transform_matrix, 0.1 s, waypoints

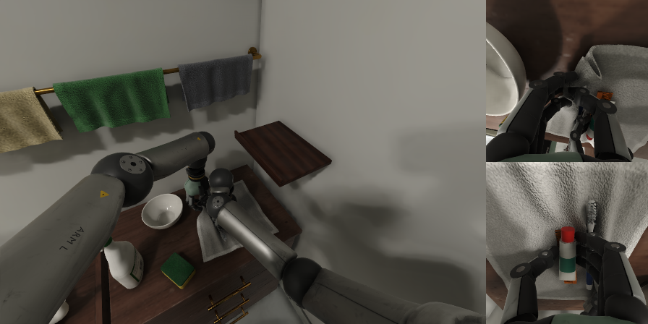R 565 -6 22, 3 -1 -100, -37 93 -2, 22, tips 0 -20 144, 23 19 146, 0 19 146, -23 20 146. L 640 100 38, -10 10 -99, 35 -93 -13, 2, tips 0 10 144, 23 6 143, 0 -10 148, -23 2 144. Base. Head -8 42. Camera 139 -12 706, 73 -10 -67, -14 -99 0
right matrix: -0.927 -0.373 0.030 0.565 -0.374 0.927 -0.011 -0.006 -0.023 -0.021 -1.000 0.022; gripper: 0.022; thumb: 0.000 -0.020 0.144; index: 0.023 0.019 0.146; middle: 0.000 0.019 0.146; ring: -0.023 0.020 0.146
left matrix: 0.930 0.354 -0.100 0.640 0.364 -0.926 0.103 0.100 -0.056 -0.132 -0.990 0.038; gripper: 0.002; thumb: 0.000 0.010 0.144; index: 0.023 0.006 0.143; middle: 0.000 -0.010 0.148; ring: -0.023 0.002 0.144
base: 0.000 0.000 0.000
head: -0.140 0.732

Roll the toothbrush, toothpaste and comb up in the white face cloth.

right matrix: -0.925 -0.378 0.030 0.564 -0.378 0.926 -0.007 -0.004 -0.025 -0.018 -1.000 0.023; gripper: 0.019; thumb: 0.000 -0.019 0.144; index: 0.023 0.019 0.147; ring: -0.023 0.019 0.146
left matrix: 0.930 0.354 -0.100 0.641 0.363 -0.926 0.099 0.099 -0.057 -0.129 -0.990 0.038; gripper: 0.000; thumb: 0.000 -0.002 0.138; index: 0.023 0.008 0.143; middle: 0.000 0.001 0.143; ring: -0.023 0.003 0.143
base: 0.000 0.000 0.001
